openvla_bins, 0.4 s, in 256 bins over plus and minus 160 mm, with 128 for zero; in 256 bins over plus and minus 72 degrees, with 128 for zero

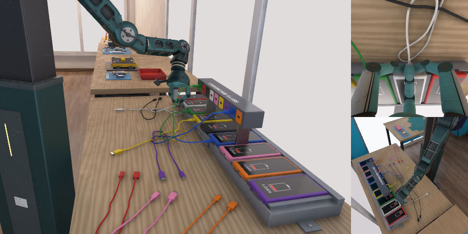R 23 -51 1173, 10 91 40, 30 -41 86, 15, tips 0 -14 138, 14 8 138, 15 -8 120. Base. Camera 412, 4 -93 -36

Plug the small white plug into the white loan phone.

131 128 129 128 128 128 21 128 128 128 128 128 128 128 128 128 128 128 128
